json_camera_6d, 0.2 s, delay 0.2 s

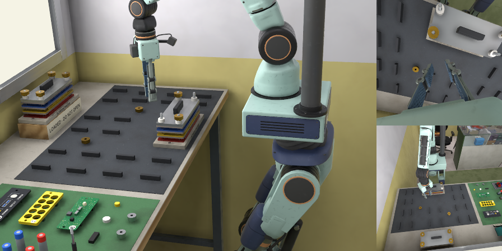R -121 -107 1870, 6 91 41, 29 38 -88, 38. Base. Camera 776, -5 -91 -41
{"arm": {"position": [-0.121, -0.107, 1.870], "rotation": [0.955, -0.169, 0.245, 0.292, 0.378, -0.879], "gripper": 0.038}, "base": [0.000, 0.000, 0.000]}

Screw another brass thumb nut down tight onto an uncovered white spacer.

{"arm": {"position": [-0.153, -0.099, 1.942], "rotation": [0.436, -0.392, 0.810, 0.899, 0.145, -0.414], "gripper": 0.038}, "base": [0.000, 0.000, 0.000]}
